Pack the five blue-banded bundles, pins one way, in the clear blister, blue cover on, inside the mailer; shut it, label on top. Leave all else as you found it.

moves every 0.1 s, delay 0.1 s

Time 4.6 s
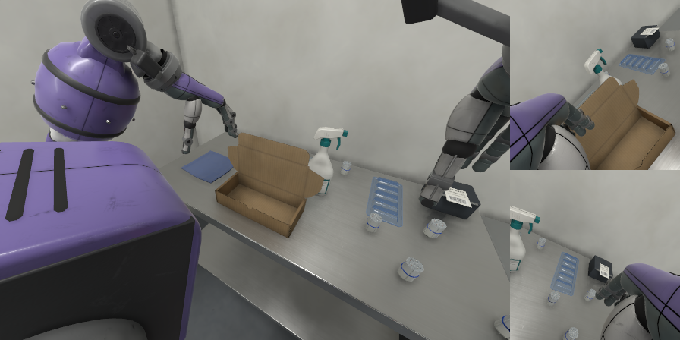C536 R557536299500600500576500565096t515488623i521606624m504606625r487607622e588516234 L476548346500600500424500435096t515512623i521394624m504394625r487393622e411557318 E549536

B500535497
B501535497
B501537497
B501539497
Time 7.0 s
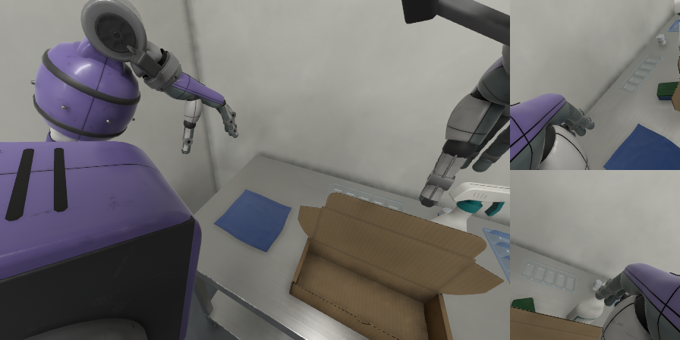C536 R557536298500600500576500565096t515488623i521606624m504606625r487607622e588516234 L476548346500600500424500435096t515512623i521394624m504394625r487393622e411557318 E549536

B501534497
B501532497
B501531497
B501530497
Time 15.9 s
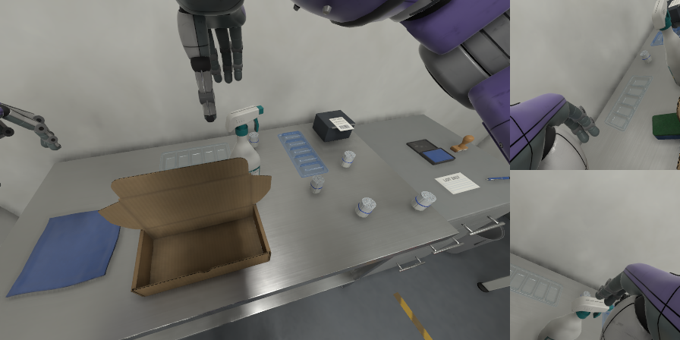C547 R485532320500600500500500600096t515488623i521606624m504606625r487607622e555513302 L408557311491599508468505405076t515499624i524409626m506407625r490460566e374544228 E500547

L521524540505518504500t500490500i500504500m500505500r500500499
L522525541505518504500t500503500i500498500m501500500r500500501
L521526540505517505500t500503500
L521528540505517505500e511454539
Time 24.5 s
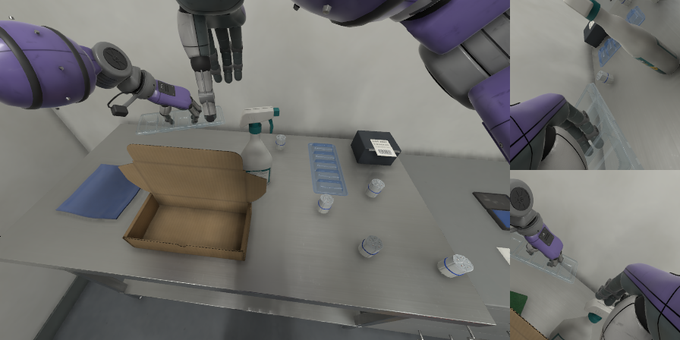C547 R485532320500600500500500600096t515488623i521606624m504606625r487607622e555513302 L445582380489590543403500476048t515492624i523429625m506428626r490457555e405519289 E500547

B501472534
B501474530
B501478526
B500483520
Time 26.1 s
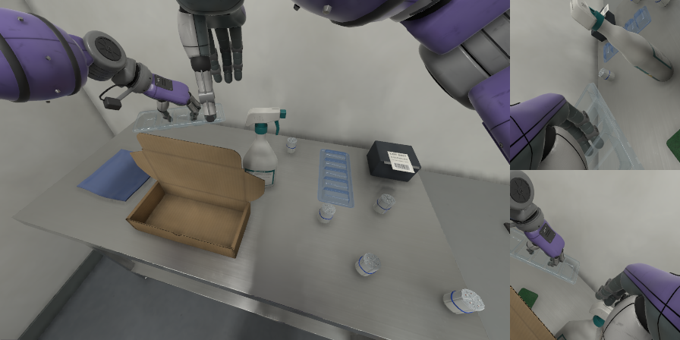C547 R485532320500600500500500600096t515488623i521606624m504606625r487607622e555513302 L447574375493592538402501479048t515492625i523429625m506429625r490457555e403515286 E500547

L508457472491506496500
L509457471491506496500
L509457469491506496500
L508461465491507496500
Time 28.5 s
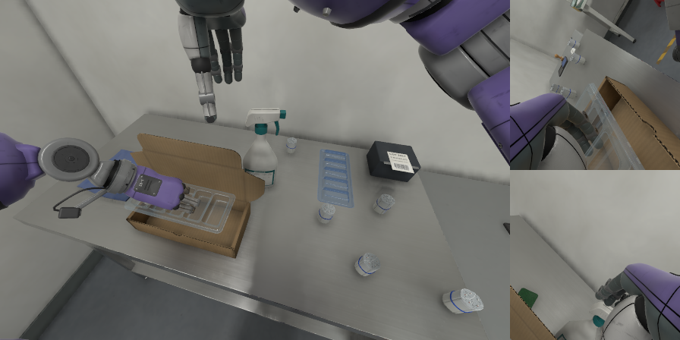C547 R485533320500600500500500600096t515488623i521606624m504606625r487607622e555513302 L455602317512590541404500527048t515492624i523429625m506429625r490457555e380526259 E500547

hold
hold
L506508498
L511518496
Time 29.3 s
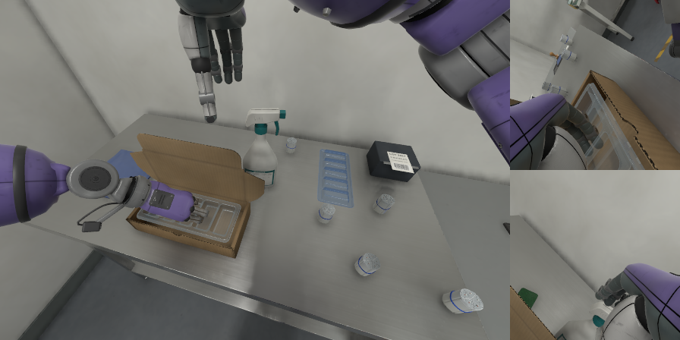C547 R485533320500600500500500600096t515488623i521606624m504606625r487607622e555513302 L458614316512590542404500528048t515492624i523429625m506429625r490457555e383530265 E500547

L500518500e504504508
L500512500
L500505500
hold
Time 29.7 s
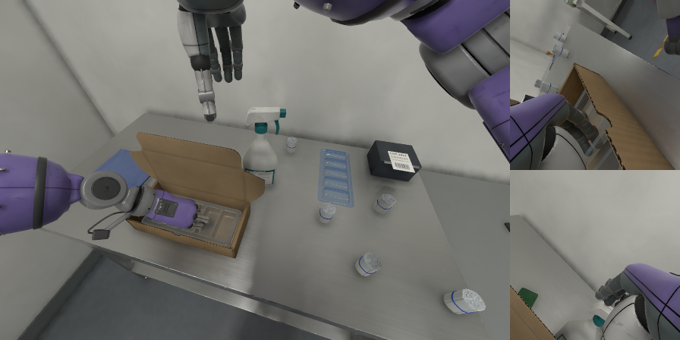C547 R485532320500600500500500600096t515488623i521606624m504606625r487607622e555512302 L458619316512590542404500528048t515492624i523429625m506429625r490457555e384531267 E500547

hold
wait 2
Ri501500500r500492501
Ri502500500m501500500r500462496
Rm502500500r502437471
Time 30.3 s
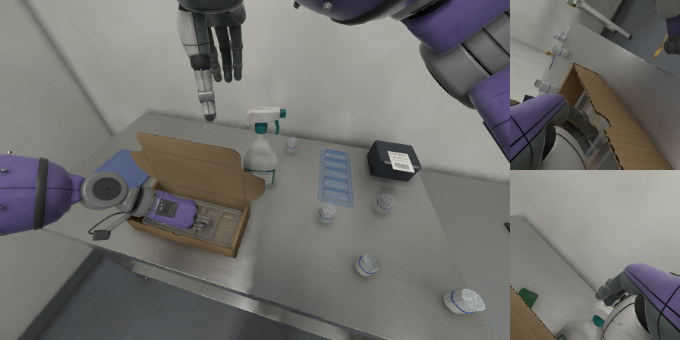C547 R485532320500600500500500600096t515488623i522605624m504606625r487592623e555512302 L458619316512590542404500528048t515492624i523429625m506429625r490457555e384531267 E500547

Ri502500500m502500500r502447450
Rr503474454
Rr501496473
Rr500500491
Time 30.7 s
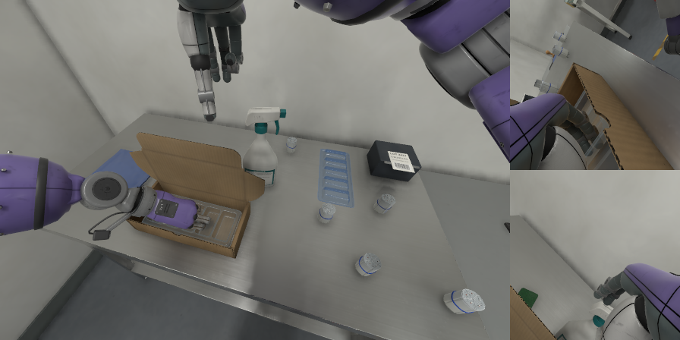C547 R485532320500600500500500600096t515488623i524605624m506606625r490540570e555512302 L458619316512590542404500528048t515492624i523429625m506429625r490457555e384531267 E500547

Rr500501496
R506496501500498501500t500505501i500492501m500494500e509496498 Lt500494500i500503499m500503499
R516490502499495503500t500511501i500486501m500489500r500500499e526488493 Lt501500500i500501500m500501500
R528486504497491506500t500511501i500486500m500488500e545483486 Lt500501500i500499500m500499500
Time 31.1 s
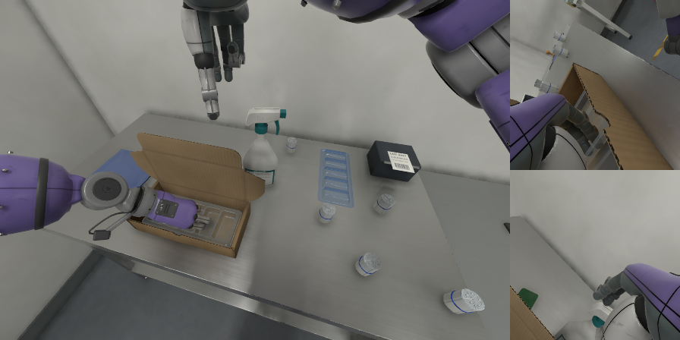C547 R488530320498600500497500600090t515493624i524597626m506600625r490540566e560511301 L458620316512590542404500527050t515493624i523428625m506428625r490457555e384531267 E500547

R538484505496488508500t500513500i500489500m500488500e558487480 L500500500t500501500i500498500m500498500
R544486506496486509500t500512500i500490500m500488500e559502479 Lt500501500i500497500m500497500
R546492506495485509500t500512500i500494500m500489500 L500499500t500502500i500497500m500497500
R547497507495485510500t500506500i500495500m500495500 L500495500t500503500i500491500m500491500r500501504
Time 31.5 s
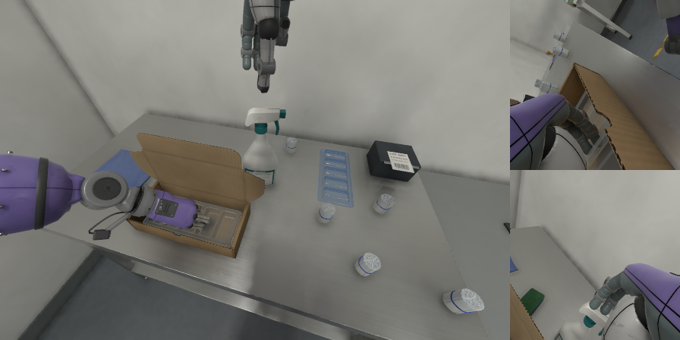C547 R505525322487599492477505597061t515509624i524583625m506585625r490540566e584511293 L457619316512590542404500528054t515495624i523425625m506425625r490457555e384531267 E500547

R547499508495485510500t500501500i500499500m500499500 L500487500t499500500i500491500m500491500r500501505
R548500507496485510500t500509499i499494499m500495499r500500499 L500480500t500497500r500501505
R547500507496485510500t500501500i500499500m500498500r501500500 L500474500t500495500r500501506
R547501507495485509500t500508500i500496500m500495500r500500499 L500474500t500495500m500499500r500501505
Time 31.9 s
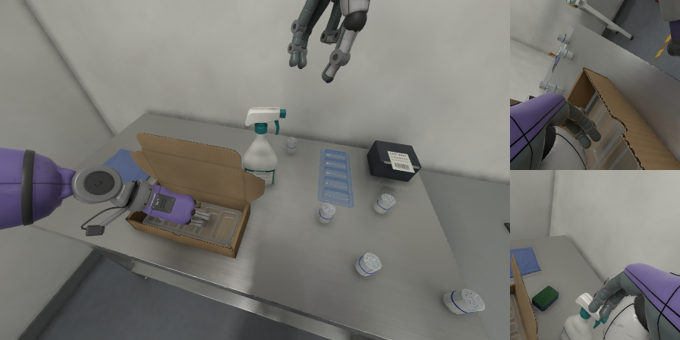C547 R524524325475595482456505589049t515515624i523579625m506580625r490540566e600523283 L457612316512590542404500528062t515493624i523417625m506417625r490459562e383527265 E500547

R547503508495484509500t500497500i500502500m500501500r500500501 L500478500t500497500r500501504
R545511507496485509500i500502500m500501500 L500486500
R542524507496486508500t500496500 L500493500
R533536505497489506500
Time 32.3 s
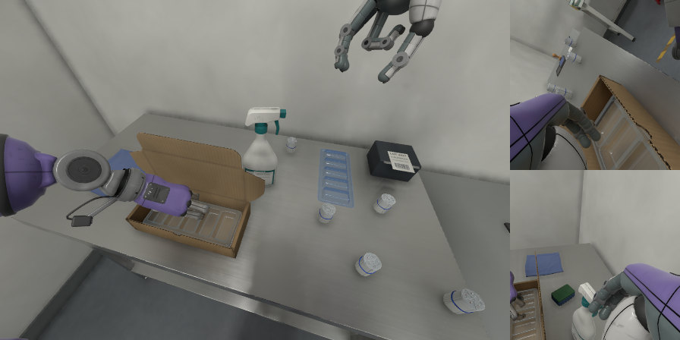C547 R543529327468590470437503578053t515513624i524581625m506581625r490540567e608531276 L457605316512590542404500528059t515491624i523417625m506416625r490460566e382524262 E500547

R522547504498492504500
R512551502499495502500
R508553501499497501500
R508554501499498501500
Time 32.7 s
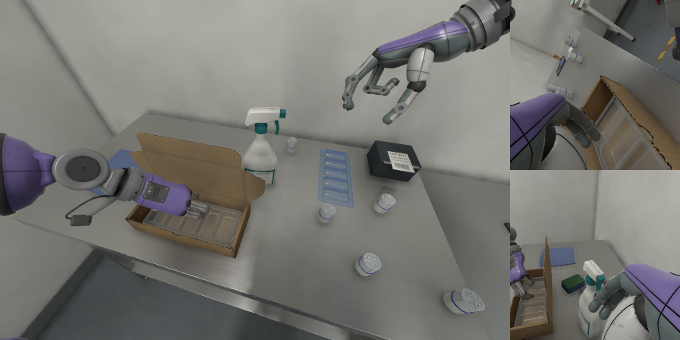C547 R550549328467588465430502572054t515512624i524581625m506581625r490540567e612541270 L457605316512590542404500528059t515491624i523417625m506416625r490460566e382524262 E500547

R508554501499498502500
R508554501499498502500e504516487
R507554501499497501500e502515490
R507554501499497501500e500516492
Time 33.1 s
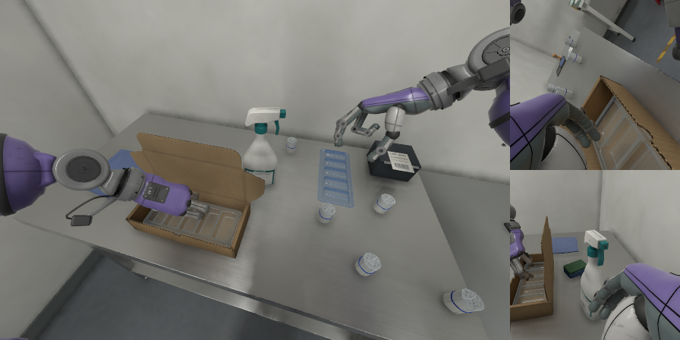C547 R553572329466586463428501569054t515512624i524581625m506581625r490540567e614549265 L457605316512590542404500527059t515491624i523417625m506416625r490460566e382525262 E500547

R507553501499498501500e498517495
R507551501500498501500
R507547501500498501500
R506540501500498501500
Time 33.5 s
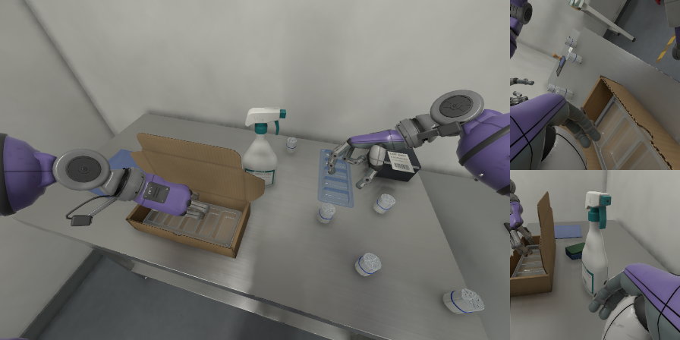C547 R556594329465585461425500567054t515512624i524581625m506581625r490540567e612557263 L457605316512590542404500528059t515491624i523417625m506416625r490460566e382524262 E500547

R504530501
R502519500
R501508500500500500500
hold
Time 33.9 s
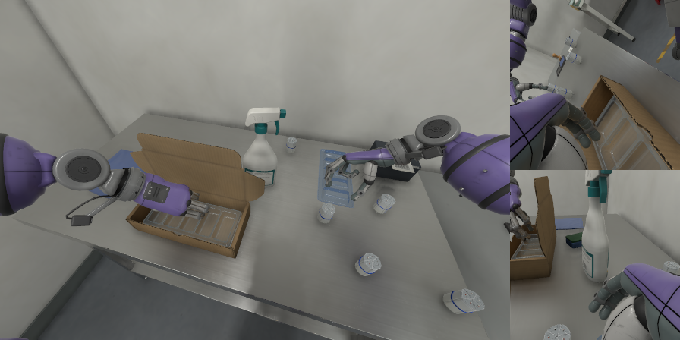C547 R557603329465585460425500566054t515512624i524581625m506581625r490540567e611560263 L457605316512590542404500528059t515491624i523417625m506416625r490460566e382524262 E500547

hold
R500500500
R497504497
R491510492
R486516488
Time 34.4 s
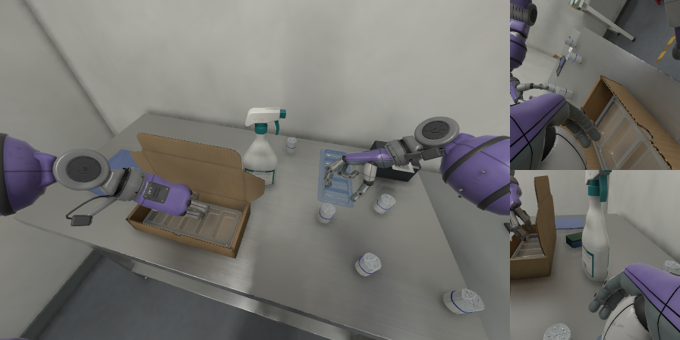C547 R556604328465585460425500566054t515512624i524581625m506581625r490540567e611561262 L457605316512590542404500528059t515491624i523417625m506416625r490460566e382524262 E500547

R485519484
R486518484
R489515487
R492510492
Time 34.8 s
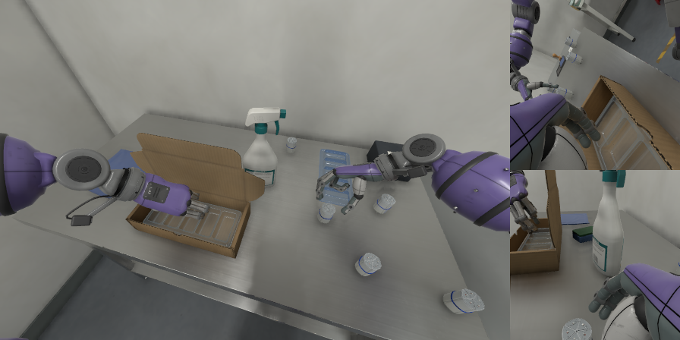C547 R550611322465585460425500566054t515512624i524581625m506581625r490540567e612563258 L457605316512590542404500528059t515491624i523417625m506416625r490460566e382524262 E500547

R496505496
hold
hold
hold
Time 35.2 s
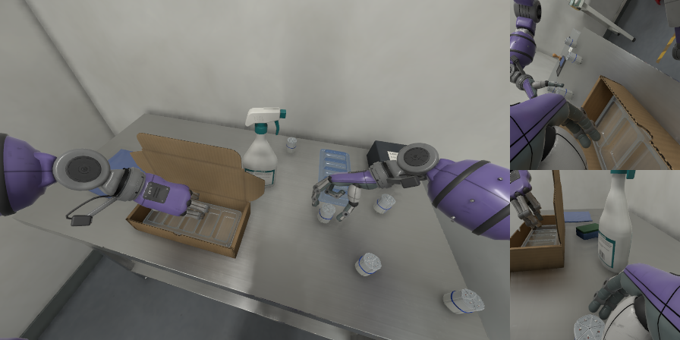C547 R549613321465585460425500566054t515512624i524581625m506581625r490540567e612564258 L457605316512590542404500528059t515491624i523417625m506416625r490460566e382524262 E500547

Rt500506500i500495500m500495500 L497495500499496499500
L494490501498491498500
Ri500495500m500495500 L491485501497487498500
Rt500504500i500495500m500495500 L490483500496485498500
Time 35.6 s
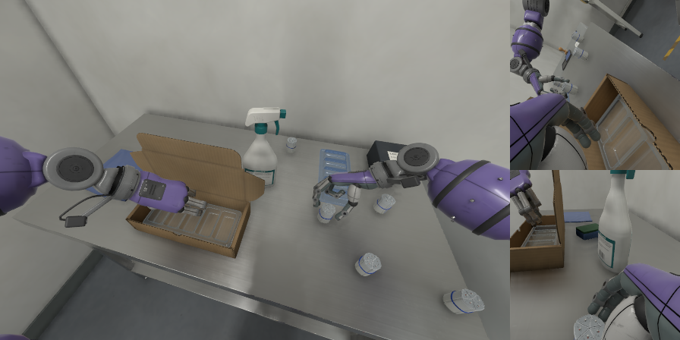C547 R549613321465585460425500566044t515518624i524576625m506576625r490540567e612564258 L455601316509591541401502517059t515491624i523417625m506416625r490460566e380523259 E500547

Rt500504500i500495500m500495500 L488481500496483497500
Ri500496500m500495500 L488480501496482497500
Rt500504500i500496500m500495500 L488479501496482497500e495492481
Rt500504500i500496500m500495500 L488479501496482497500
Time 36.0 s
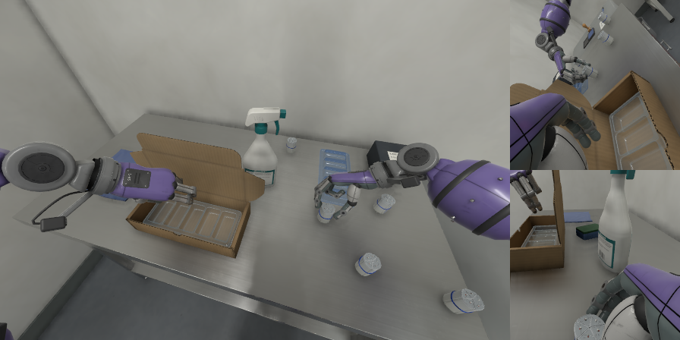C547 R549613321465585460425500566034t515521624i524571625m506570625r490540567e612564258 L450593316503593537401507491059t515491624i523417625m506416625r490460566e377520250 E500547

Rt500504500i500496500m500495500 L488480501496482497500
R500499500i500499500m500499500r500500499 L487480501495482497500
R500492500t501512497i499496499m500496498r500500497 L487480501495482497500
R500483500t501520495i499492498m500493497 L487480501496482497500
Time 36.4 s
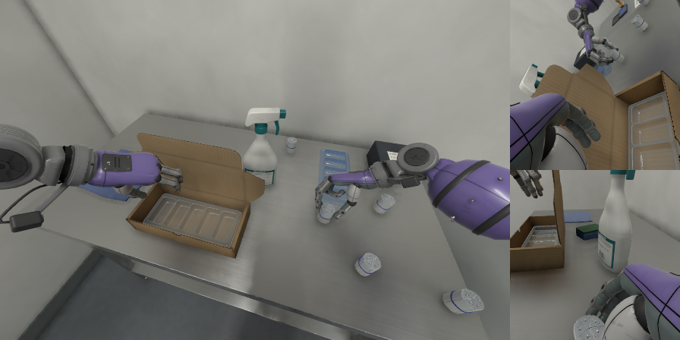C547 R549612321465585460425500566031t515523624i524570625m506568625r490540565e612563258 L444585317499595532407510465059t515491624i523417625m506416625r490460566e375522241 E500547

R498472498t502521494i499490497m500490496r500500497e507486500 L487480501496482497500
R494467493501499499500t501521494i499488497m500489496r500500497 L487480501496482497500
R484470480503499499500r500500497 L487479500496482497500
R474476467504499498500r500500497 L487479501496482497500
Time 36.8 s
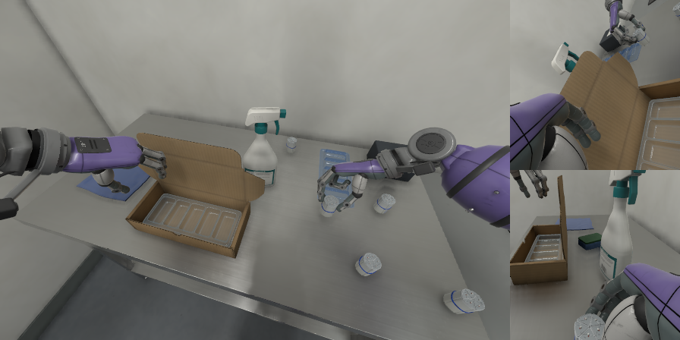C547 R546600317466586462424499565029t515524624i524569625m506568625r490540561e615557256 L439576316495597525420512441059t515491624i523417625m506416625r490460566e373530235 E500547

R468481460505498498500t502521494r500500497 L487480501496482497500
R465482460506498498500 L487479501496482497500
R460485466508498498500r500501497 L487479501496482497500
R455488473510499498500 L487480501495482497500
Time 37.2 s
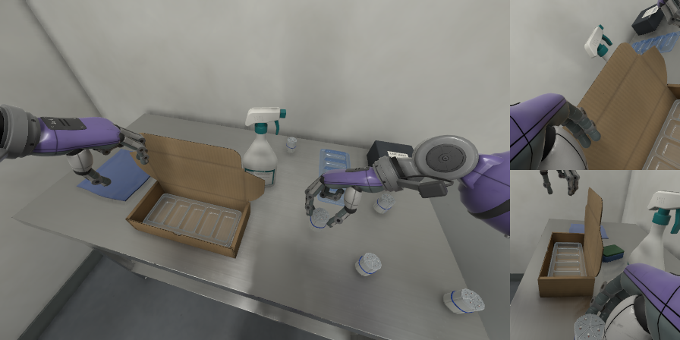C547 R531592302471591470423496563029t515524624i524569625m506568625r490540558e619553251 L433567317495598518439511422059t515491624i523417625m506416625r490460566e373533233 E500547

R449493485512499497500 L487480501495482497500
R448497496514499497500t503521494r500501499 L487480501496483497500
R446499505515499497500e466528540 L487480502496483498500
R446500510515499497500 L487480502496482498500
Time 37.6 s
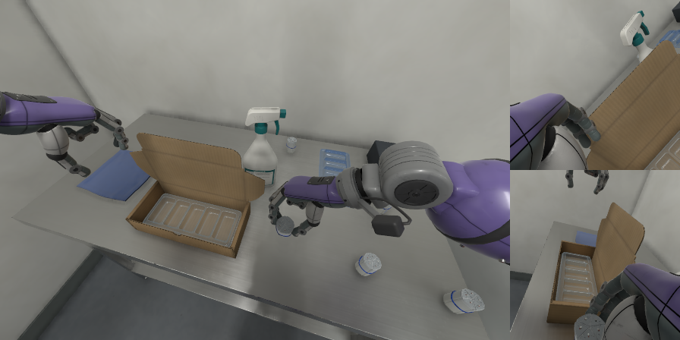C547 R510591299476596487421488560029t515524624i524569625m507568625r490542556e609562264 L428559317495599510461507408059t515491624i523417625m506416625r490460566e373529234 E500547

R447501512516500497500r500501499 L487479501496482497500
R447502512516500496500 L486480501496482497500
R447502512516500496500 L487481501496483497500
R447503512516500496500 L489483501497485498500
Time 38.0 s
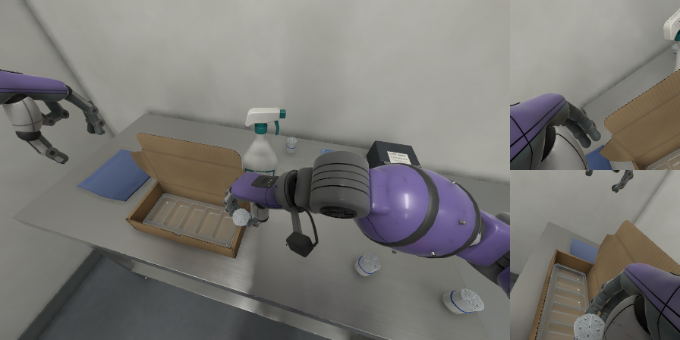C547 R487592305480598509420479556029t516524624i524569625m507568625r490543555e587574279 L422551317498600503487503401059t515491624i523417625m506416625r490460566e374522235 E500547

R447504512516500497500 L491486500497489498500
R447504512516500497500e444510518 L494490500498492498500
R446504513516500496500 L496495500499495499500
R448505513516500496500
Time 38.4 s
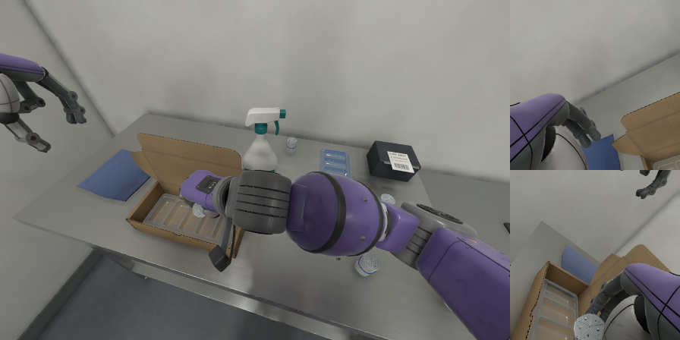C547 R465592311485594530419471551029t516524624i524569625m507568625r490543555e564578287 L419546317500600500500500400059t515491624i523417625m506416625r490460566e374519235 E500547

R447507513516499496500
R449510514516500496500e450500503
R455515515514501496500e456499500
R462520516512502496500e463496500
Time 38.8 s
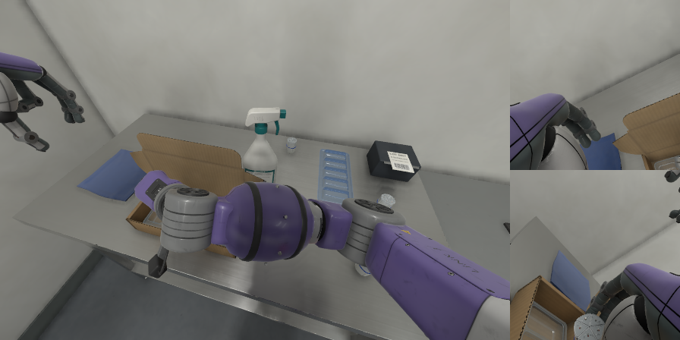C547 R444596317490586550417465544029t516524624i524569625m507568625r490543555e542579289 L419546317500600500500500400059t515491624i523417625m506416625r490460566e374518235 E500547

R473521513509502496500e474492502
R483517511506501497500e483494502
R493511507e493499500
R499505503501500500500e498501499
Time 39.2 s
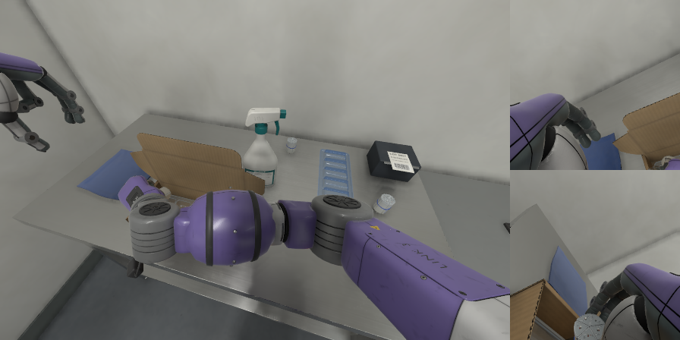C547 R435602321495581558417464542029t516524624i524569625m507568625r490543555e534577289 L419546317500600500500500400059t515491624i523417625m506416625r490460566e374519235 E500547

hold
hold
hold
hold
R500501501
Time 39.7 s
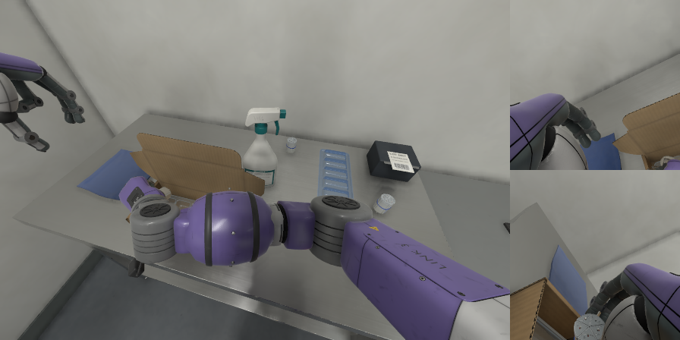C547 R435602322494581559417464542029t516524624i524569625m507568625r490543555e534577289 L419546317500600500500500400059t515491624i523417625m506416625r490460566e374519235 E500547

hold
hold
hold
R498511500
R496521501
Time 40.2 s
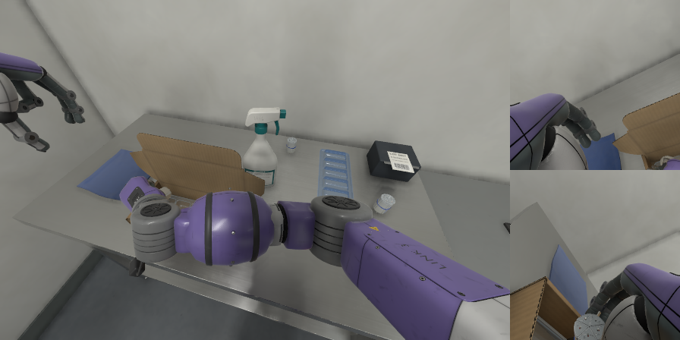C547 R435603322494581559417464542029t516524624i524569625m507568625r490543555e534577289 L419546317500600500500500400059t515491624i523417625m506416625r490460566e374519235 E500547

R495525501
R495522501
R497516500
R498511500
